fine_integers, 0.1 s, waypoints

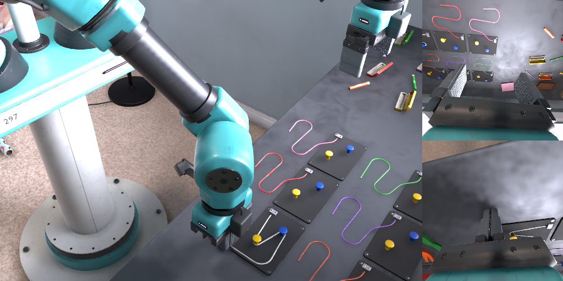R 687 -57 773, 0 -1 -100, -10 100 -1, 1. L 702 302 978, 0 0 -100, 0 100 0, 94. Camera 973 -374 1405, -51 52 -69, 71 70 0
68655,-5747,77310,1552,-31358,116,112,70171,30222,97825,2,31414,-2,9400

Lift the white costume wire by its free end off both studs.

68604,-5772,77300,1722,-31337,224,0,70172,30222,97825,2,31414,-2,9400
